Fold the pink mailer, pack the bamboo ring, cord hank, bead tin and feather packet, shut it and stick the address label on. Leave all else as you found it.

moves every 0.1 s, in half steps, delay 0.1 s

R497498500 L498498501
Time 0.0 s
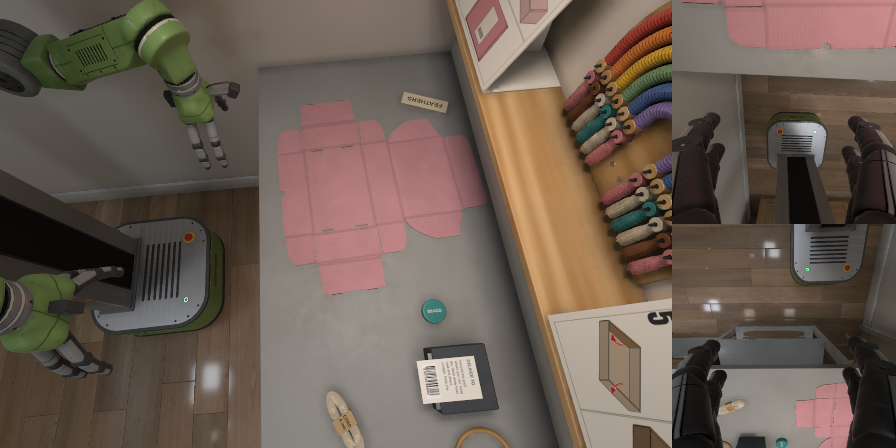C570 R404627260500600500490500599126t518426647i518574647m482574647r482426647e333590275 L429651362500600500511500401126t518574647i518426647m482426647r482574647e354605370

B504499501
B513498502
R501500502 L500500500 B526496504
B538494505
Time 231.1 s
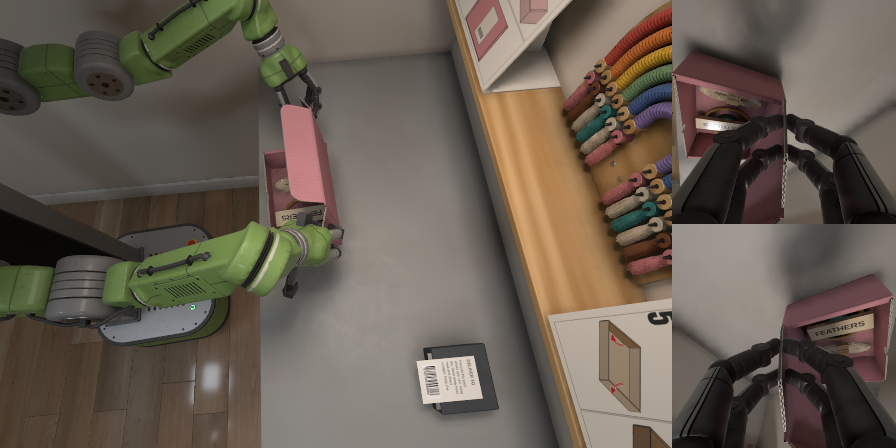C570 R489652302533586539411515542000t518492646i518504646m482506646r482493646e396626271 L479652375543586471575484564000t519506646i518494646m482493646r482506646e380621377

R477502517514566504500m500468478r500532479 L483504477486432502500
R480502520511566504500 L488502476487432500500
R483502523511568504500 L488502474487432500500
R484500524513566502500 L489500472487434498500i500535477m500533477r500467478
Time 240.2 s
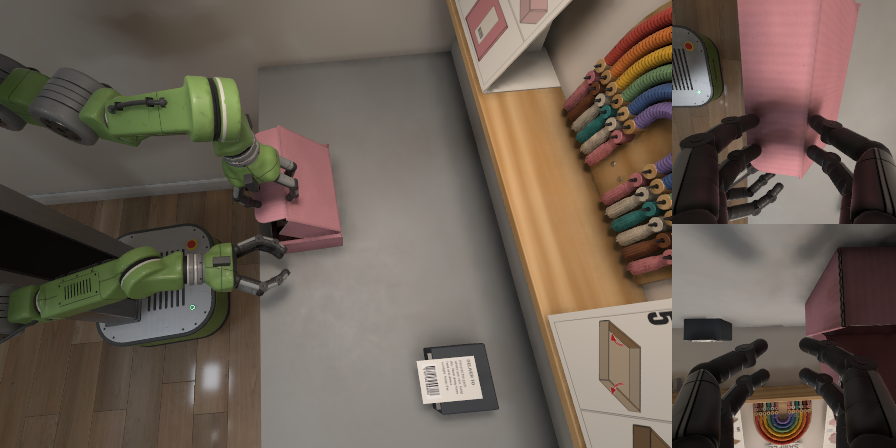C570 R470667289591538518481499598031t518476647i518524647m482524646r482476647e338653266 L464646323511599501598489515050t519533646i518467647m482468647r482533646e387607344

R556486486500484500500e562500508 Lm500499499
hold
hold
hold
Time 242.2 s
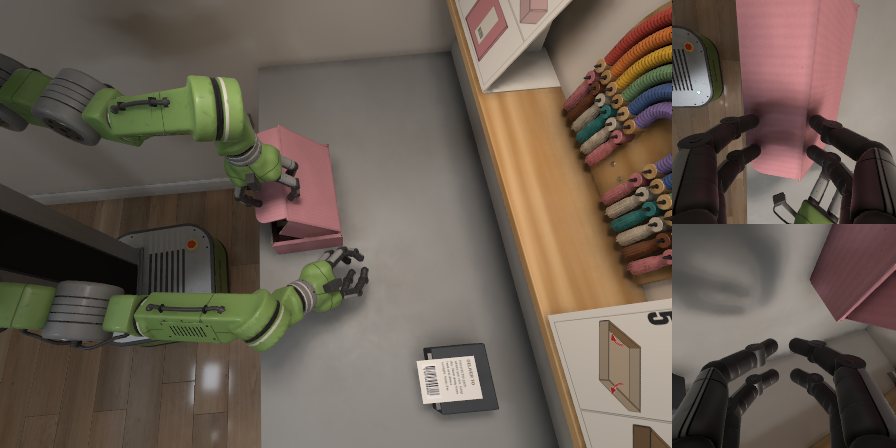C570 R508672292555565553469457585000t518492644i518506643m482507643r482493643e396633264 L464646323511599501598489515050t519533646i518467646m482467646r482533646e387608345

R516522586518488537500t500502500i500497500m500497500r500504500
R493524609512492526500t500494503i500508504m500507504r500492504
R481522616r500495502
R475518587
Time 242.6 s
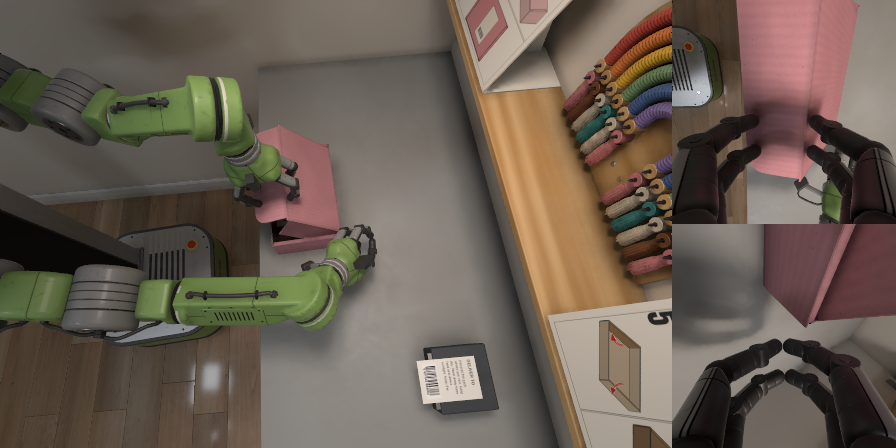C570 R509677312539568562473444578006t518488646i518510645m482511646r482489646e408623270 L464646323511599501598489515050t519533646i518467646m482467646r482533646e387608345

R474506543t500499501
R481498508 Lm500499500
hold
hold
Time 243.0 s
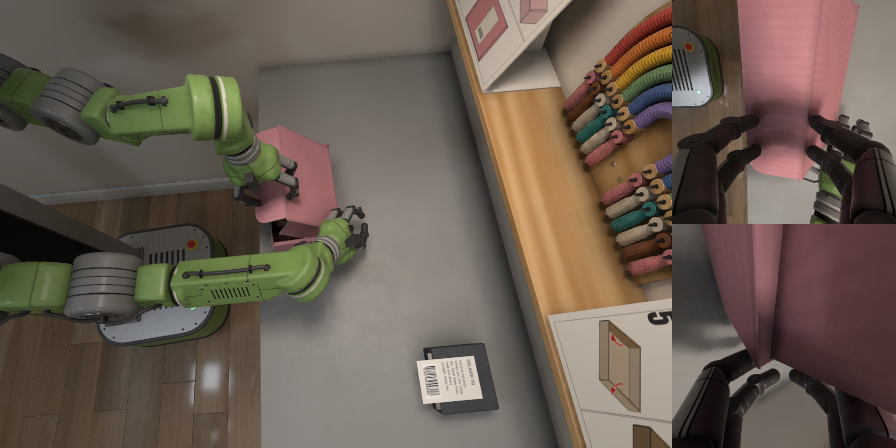C570 R506677318539568562473444579009t518487647i518513646m482513647r482487646e405626272 L464646323511599501598489515050t519533646i518467646m482467646r482533646e387608345

hold
L498500501
L507502502
L515508503
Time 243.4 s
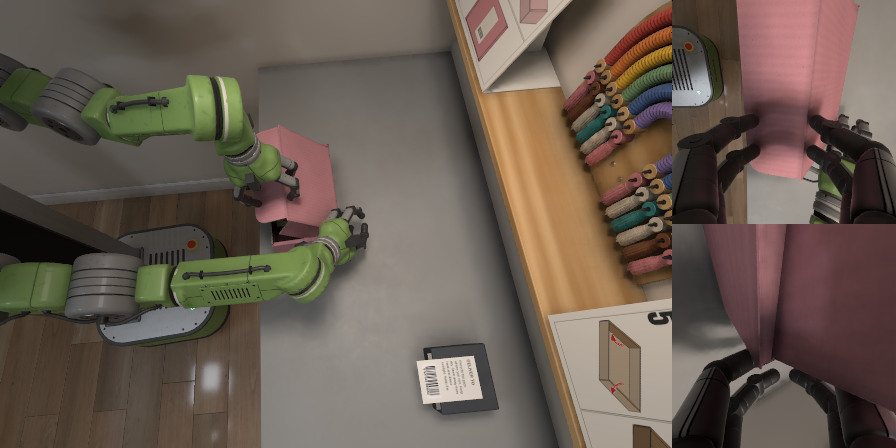C570 R506678318539568562473444578009t518487647i518513646m482513647r482487646e405626272 L465646323511599501598489515050t519533646i518467646m482466646r482533646e388607345

L511522504
L503534503500500497500m500502500
L496540501503500485500i500500501m500502501
L496536501503500473500m500502501
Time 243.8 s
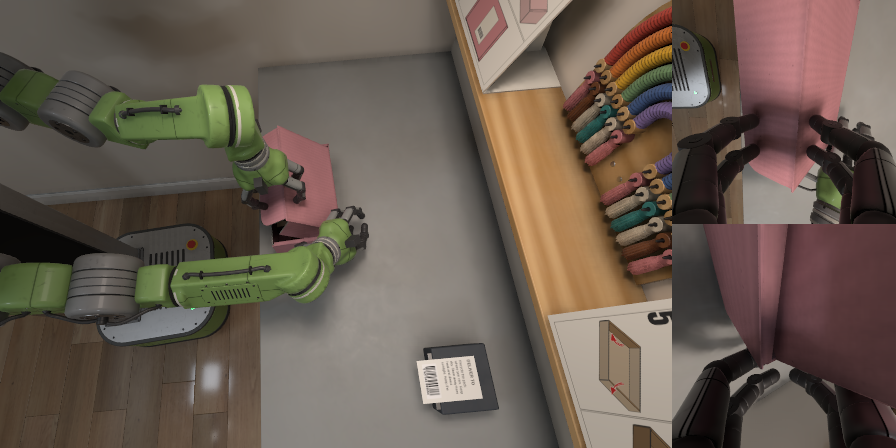C570 R506678317539568562473444578009t518487647i518513646m482513647r482487646e405626272 L467652323514599502598486515051t519533646i518466646m482465647r482533646e387612345

L494536502505500469500
L497534503505498472500m500503500
L498538501503500476500i500501500
L500538500503500479500
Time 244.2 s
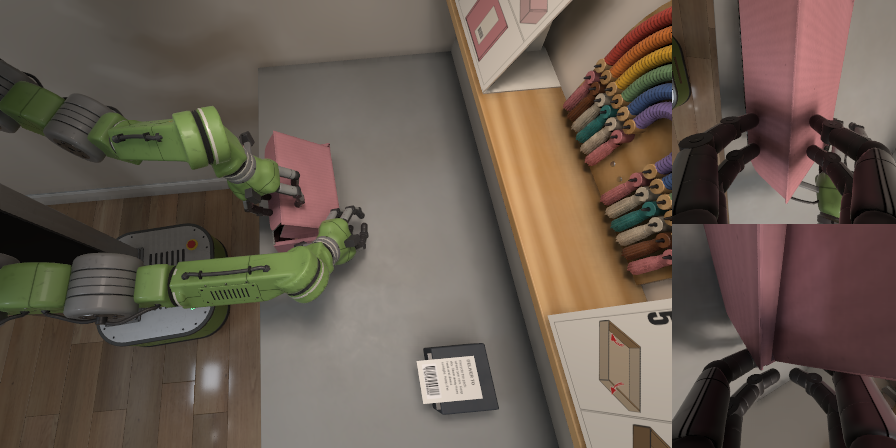C570 R506677318539568562473444578009t518487647i518513646m482513647r482487646e405626272 L467658323532595505593467514051t519533646i518466647m482466647r482533646e378625345

L498536501503500482500m500503500
L498532501503500485500
L496526501502500487500
Rt501500499 L493520501501500489500i500502500
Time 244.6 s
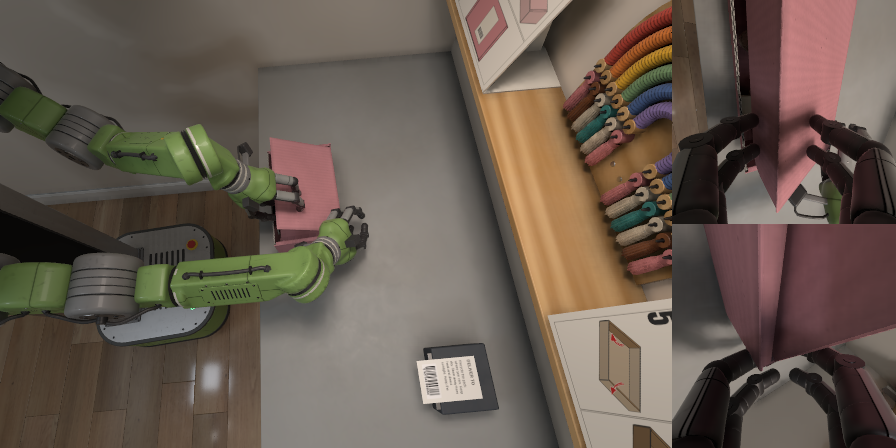C570 R506677317539568562473444578010t518487647i518513646m482513647r482487646e405626272 L467665323542591506590458513051t519533646i518466647m482466647r482533646e372632346

Ri500500501 L490518501m500503499
R496500501500500500500 L489518499m500504499
Lr500499500
L496506501
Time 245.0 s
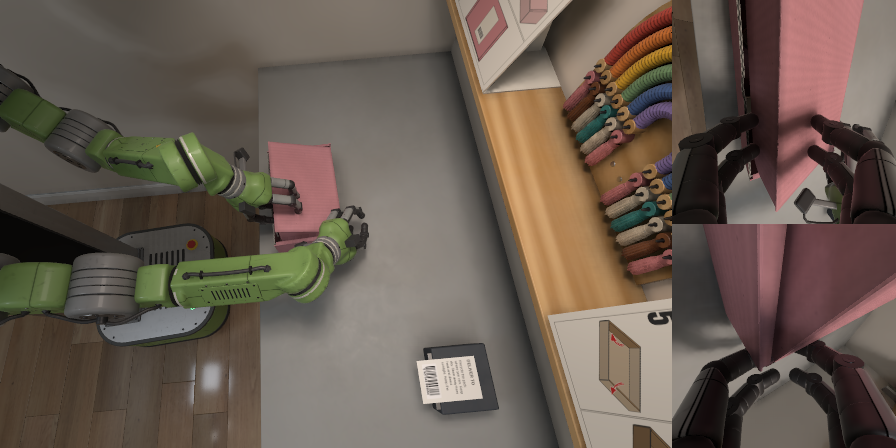C570 R506677318539568562473444578010t519487646i518513647m482513647r482487646e405626272 L465667323545589506588455513053t519535646i518466647m482466647r482535646e369635347

Lt500494499i500508498m500508498r500492499
Ri500500499 Lt500493499i500510498m500510498r500490499
Rt500501500 L498504501t500495499i500507499m500507499r500493499
L494510500500500497500t500499500i500501500m500501500r500499500
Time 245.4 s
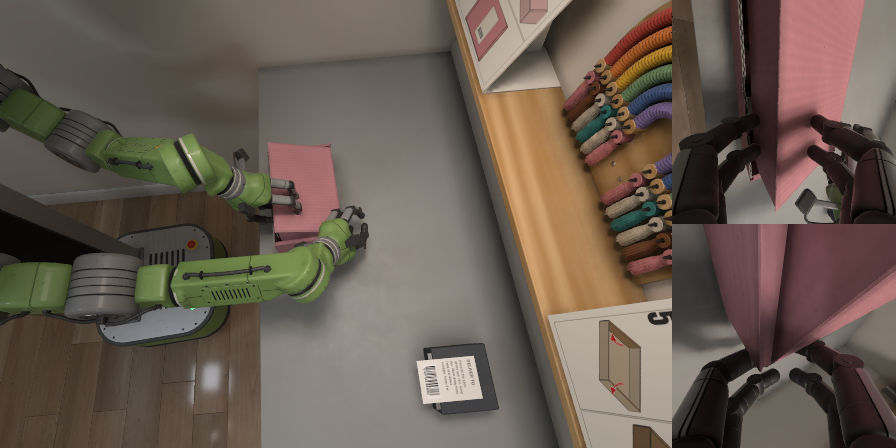C570 R506678318539568562473444578010t519487646i518513646m482513647r482487646e405626272 L466667323545589506588455513049t519534646i518469646m482468646r482534646e369635347

L490514501t500501500i500498500m500498500r500501500
L489514499497500515500t500502500i500497500m500498500r500502500
L489510499495500534500
L490510501494500542500i500498501m500498501r500500501
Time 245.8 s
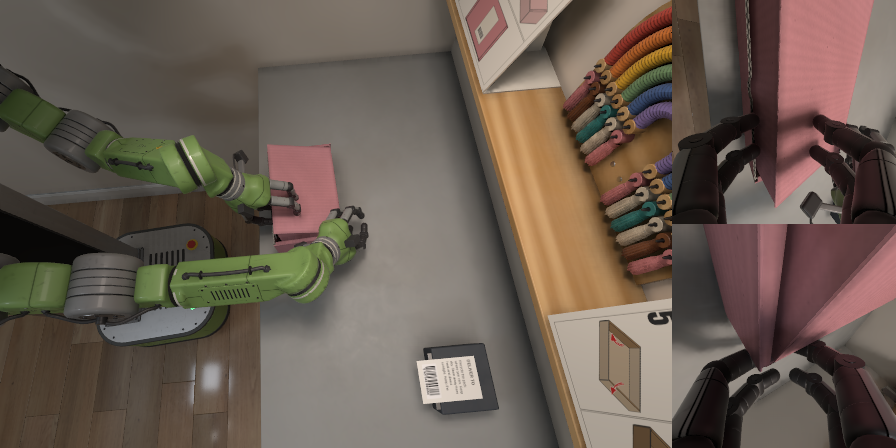C570 R506677317539568562473444578009t519487646i518513646m482513647r482487646e405626272 L464669323537593505592463514054t519537646i518467646m482467646r482537646e372633346

Rt499500500 L492508499494500539500t500502500i500495501m500495501r500502500
L494504500494500536500
L496506501496500532500m500498500
L497506503497500527500t500500501i500499500
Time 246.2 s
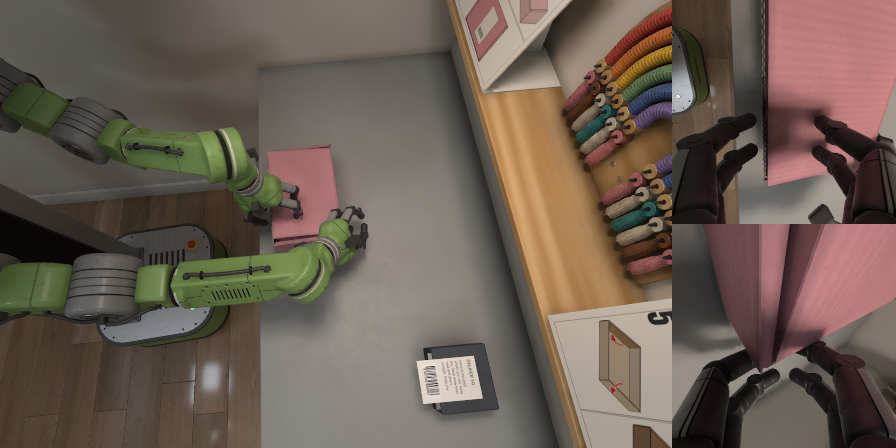C570 R506678318539568562473444578010t518487646i518513646m482513647r482487646e405626272 L462671323512599502598488515060t519539646i518463647m482463647r482540646e382623345

Rt501500500 L497508503497500521500t500499500r500498500
L497508503497500515500
L496510501r500496501
L496508501498500504500
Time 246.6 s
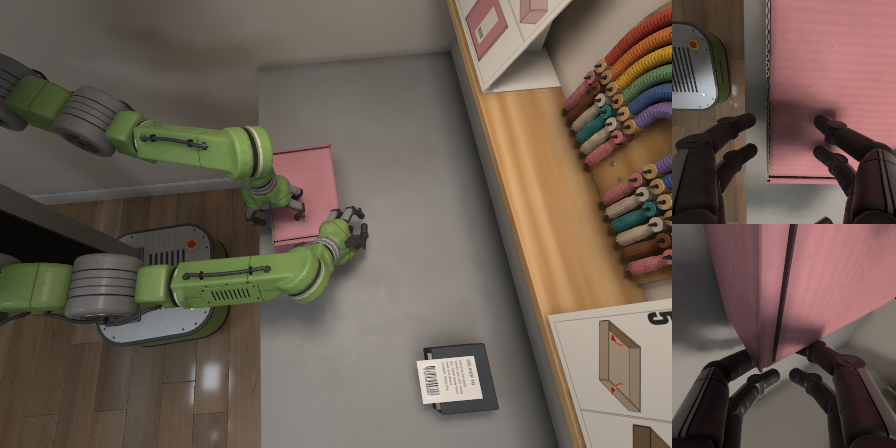C570 R506678317539568562473444578010t519487646i518513646m482513647r482487646e405626272 L462673323501600500599499515059t519538646i518463647m482463647r482541646e387618345

Lr500495501
L496506501
Lr500494500
R500498497t499496500i500503500m500503500r500496500 L496502501t500498500i500503499m500503499r500495500
R507492486t499490500i500509500m500509500r500491500 L496478501t500492500i500509499m500509499r500491500
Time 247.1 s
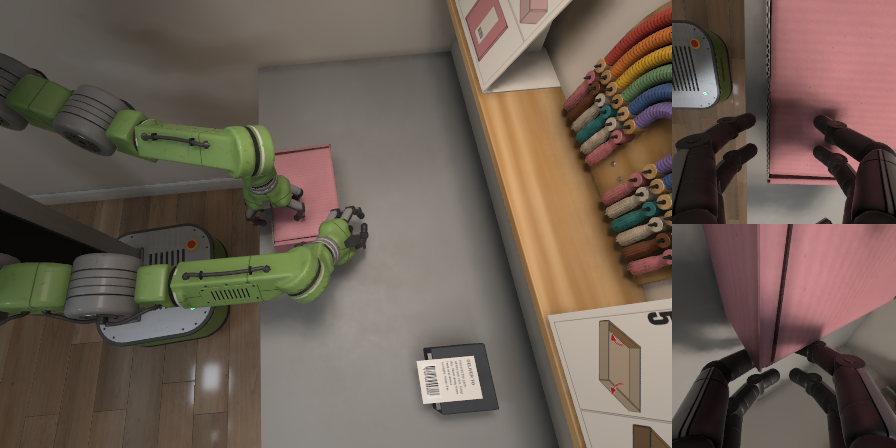C570 R506678318539568562473444578010t519487646i518513646m482513647r482487646e405626272 L462673323501600499599499515059t519538646i518463647m482463647r482541646e388618345

R515486471t500487500i500512500m500512500r500488500 L495448507t500488500i500512500m500512500r500488500
R519478455503504500500t500491500 L502430536499500498500t500488500i500512500m500512500r500488500
R516472442505514503500 L503436571496500498500t500488500i500511500m500511500r500488500
R506470437512534508500 L504458602487498498500t500489500i500512500m500512500r500488500
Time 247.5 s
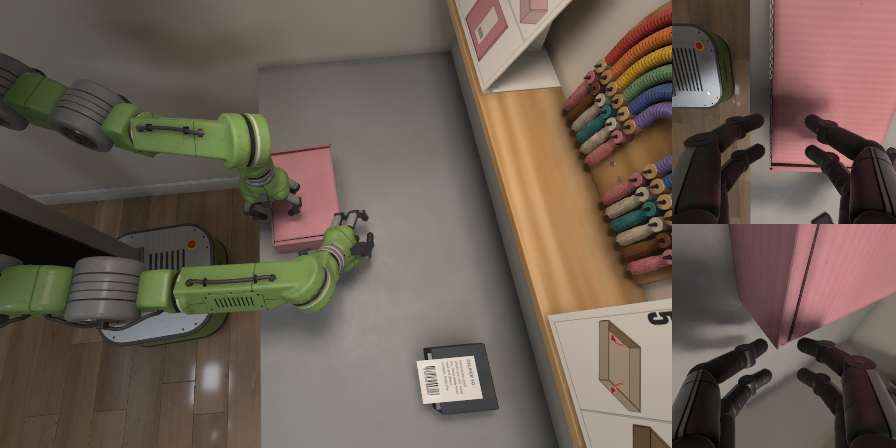C570 R510675310540567562475443578033t518474646i518524646m482524647r482476646e407623268 L462663327501600499599499515034t519525646i518475647m482475646r482529646e387614349

R498472439518554511500 L505480620482498497500t500488500i500512500m500512500r500488500
R492472438522564513500 L506494627478498495500t500495500i500507500m500507500r500488500
R492468438525566513500 L507496625478498495500t500495500i500505500m500505500r500495500
R496468437525566513500 L506498624478498495500i500503500m500503500r500495500
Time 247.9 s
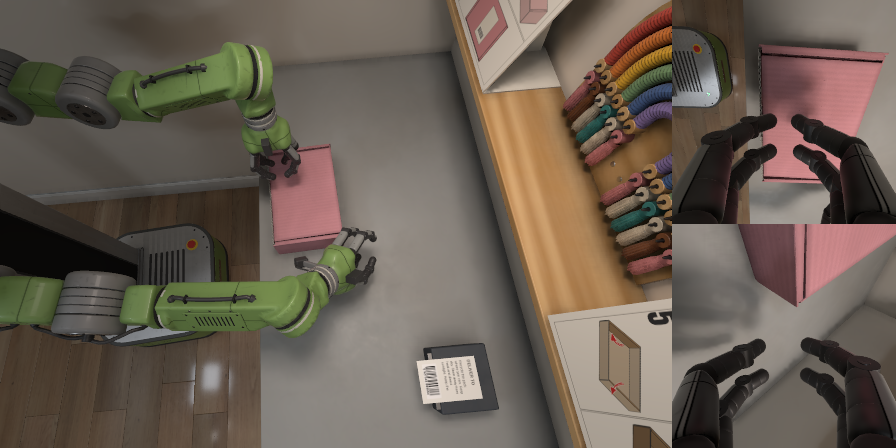C570 R510669297556564552509432573035t518474646i518525646m482525647r482475646e396630265 L464659351504599485599498517011t519514646i518486647m482486646r482515647e386615364

R505466441523566515500 L506496624479496494500t500497499i500504499m500504499r500497499
R522464449523566515500 L506496624478496493500t500494497i500510496m500510496r500491496
R537462460525566513500 L508498623478498493500t500499500i500501500m500501500r500499500
R546462468525566513500 L509496624478498493500t500497499i500504498m500504498r500495498
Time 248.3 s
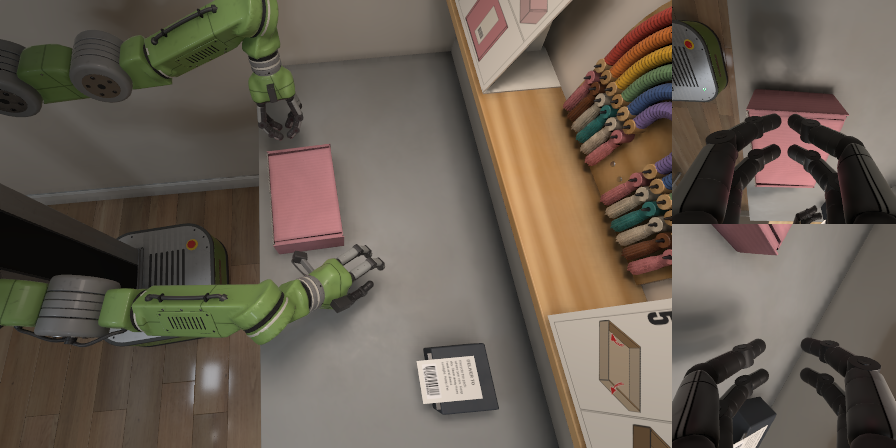C570 R513662284570563533546425547035t518474646i518525646m482525647r482475646e393629266 L466658376509595470598497519000t519509645i518493645m482493645r482509645e387614380

R549462471522564513500 L507496618479496494500t500495498i500507497m500507497r500493497
R539468477516550510500 L503496592483496496500t500502501i500497501m500497501r500502501
R525478486511534507500 L501498562489498496500
R511490491505518503500 L499496530
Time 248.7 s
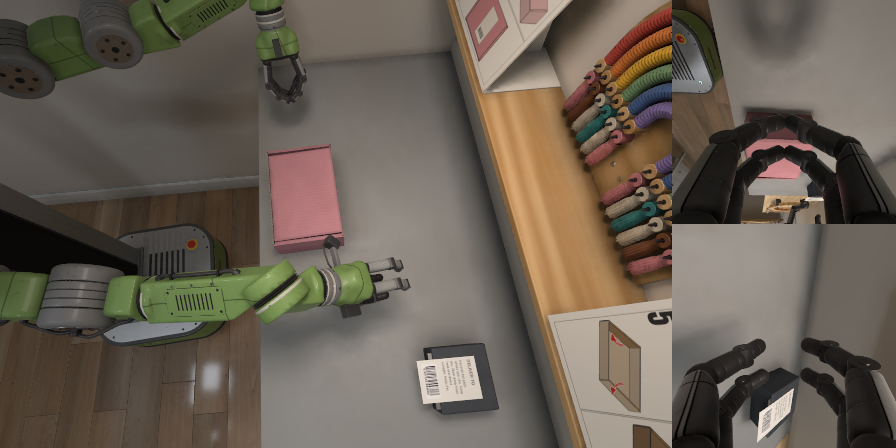C570 R523656278574566514564425514035t518474646i518525646m482525647r482475646e400622268 L468658397512589457598497521000t519509645i518493645m482493645r482508645e390609394

R502494496 L497496508m500497501
Li500499501
hold
hold
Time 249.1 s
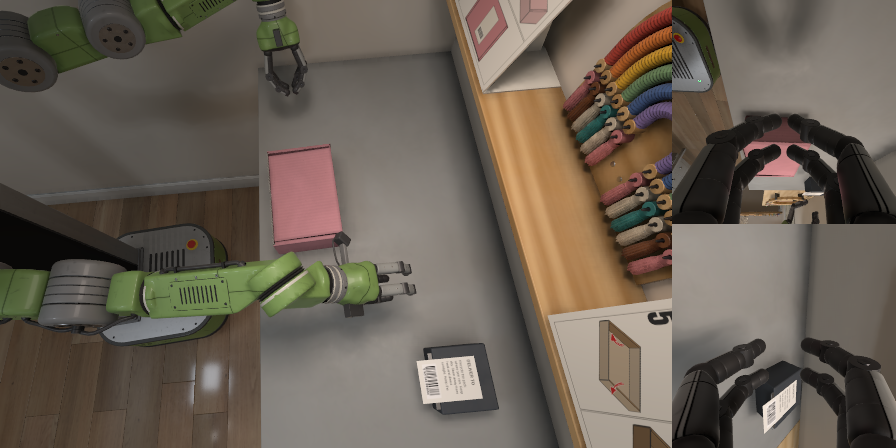C570 R524655278574566511566425509035t518474646i518525646m482525647r482475646e400621269 L468658400513589456598496521006t519511646i518489646m482489646r482511646e390609395

hold
hold
hold
R497498497 L496498495
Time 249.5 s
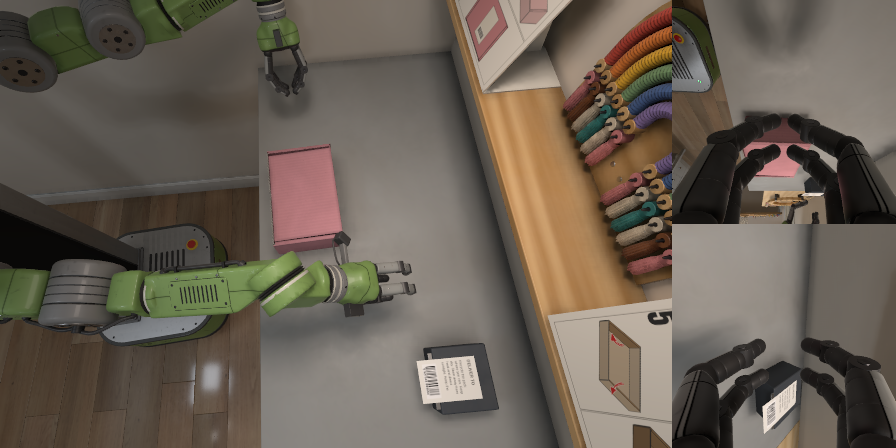C570 R524655278574566511566425509035t518474646i518525646m482525647r482475646e400621269 L468658400513589456598496521006t519511646i518489647m482489646r482511646e390609395

hold
R496498498 L496498495
hold
hold
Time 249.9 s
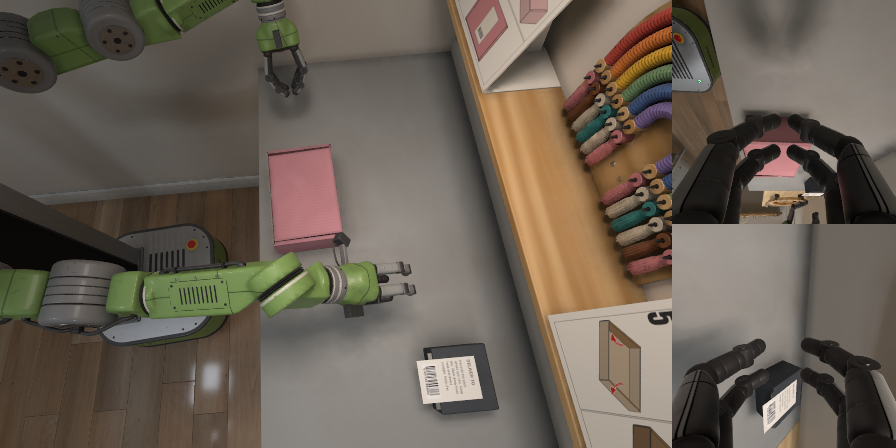C570 R524655278574566511566425509035t518474646i518525646m482525647r482475646e400622268 L468658399513589456598496521006t519511646i518489647m482489646r482511646e389609394

L497496500
B500496499
B501485496
B501469492
B501455489
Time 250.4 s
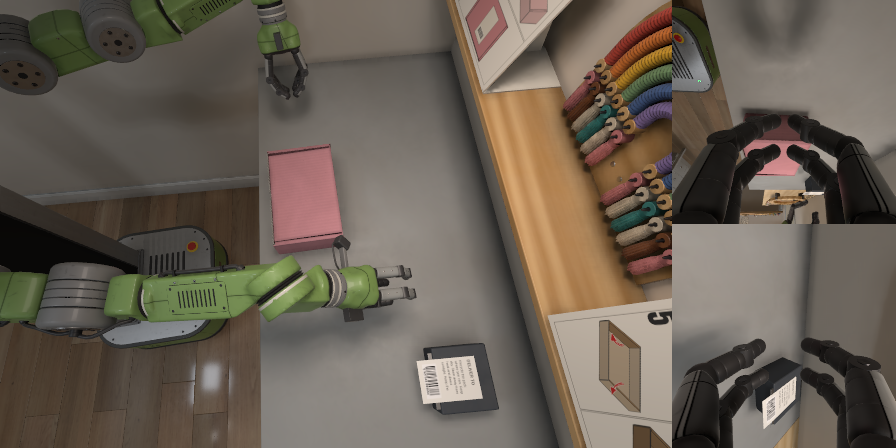C570 R524654271574566509566425509035t518474646i518525646m482525647r482475646e401622262 L469658394513589455598496521006t519511646i518489647m482489646r482511646e391609388

B501447487
B501446487
B501452488
B501464491
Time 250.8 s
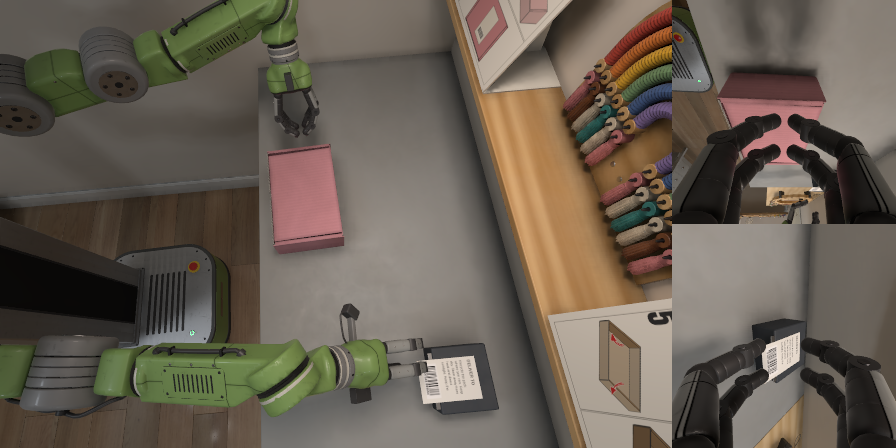C570 R526655239574566508566425506035t518474646i518525646m482525647r482475646e402622238 L476657363511589456599496517006t519511646i518489647m482489646r482511646e398609364

R495494512 B501480495
hold
hold
hold
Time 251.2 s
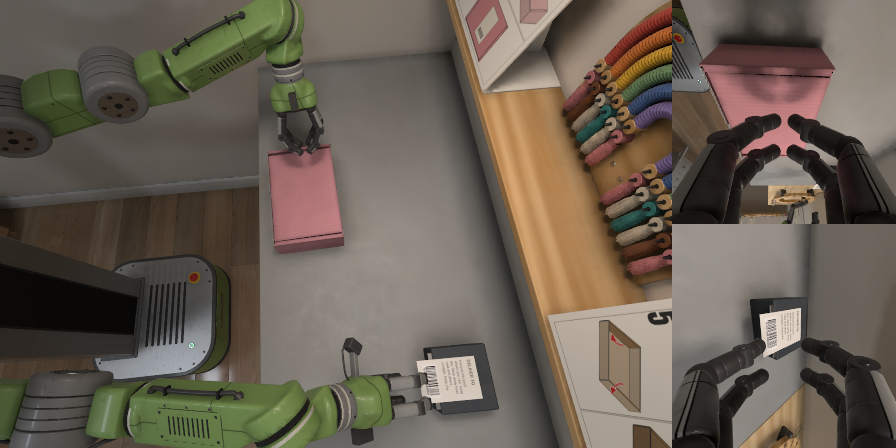C570 R527655234574566507566425506035t518474646i518525646m482525647r482475646e403622232 L478658359510589456599496516006t519511646i518489647m482489646r482511646e399609358

hold
hold
hold
hold
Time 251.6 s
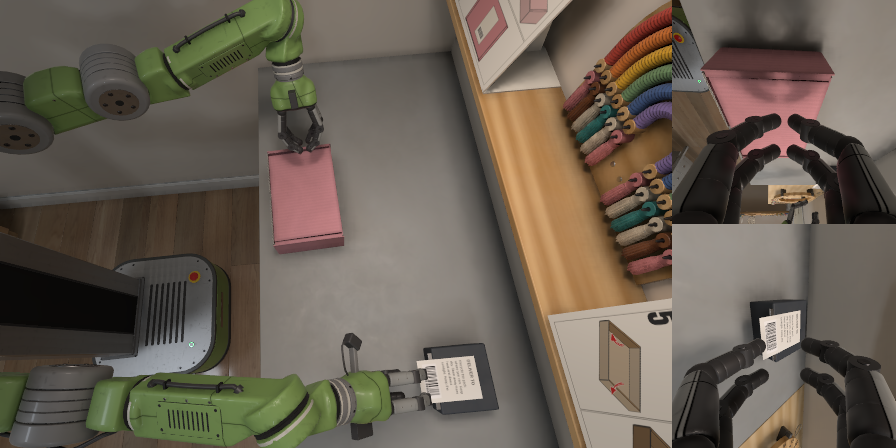C570 R527655234574566507566425506035t518474646i518525646m482525647r482475646e403622232 L478658358510589456599496516006t519511646i518489647m482489646r482511646e399609358

hold
hold
hold
R506524500
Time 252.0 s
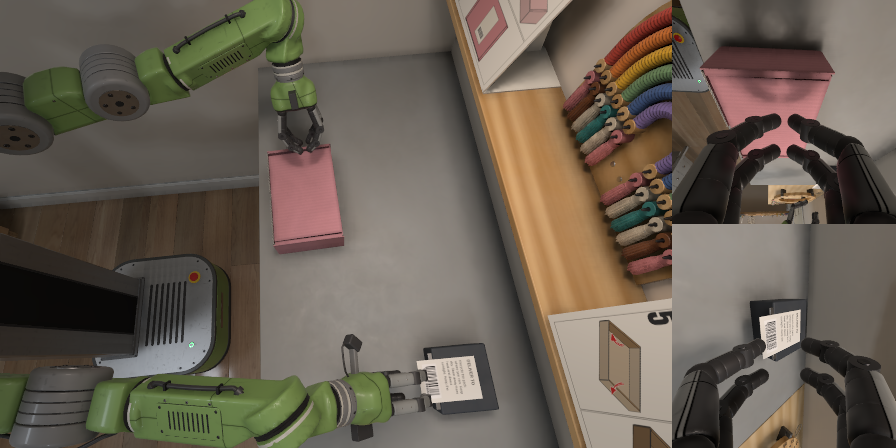C570 R527655234574566507566425506035t518474646i518525646m482525647r482475646e403622232 L478658359510589455599496516006t519511646i518489647m482489646r482511646e399609358

R516550500
R520564502
R521558503
R524548503
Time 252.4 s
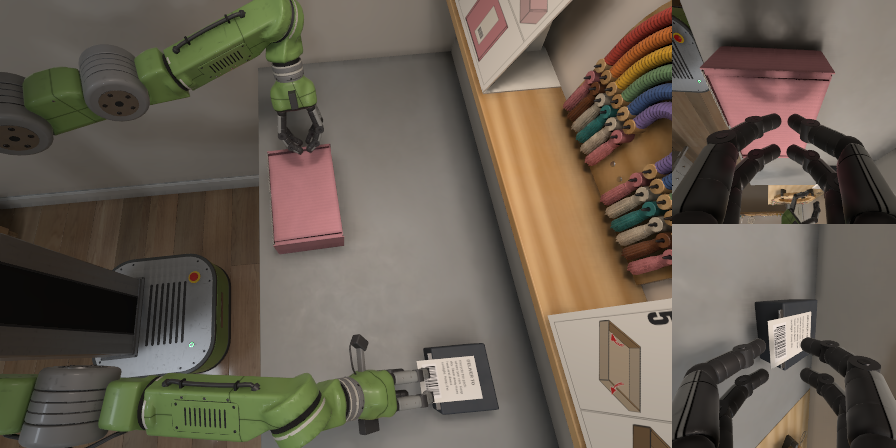C570 R531667234574567507566425506035t518474646i518525646m482525647r482475646e406622232 L478658359510589456599496516006t519511646i518489647m482489646r482511646e399609358

R530536504
R534530503
R531526502
R518514500
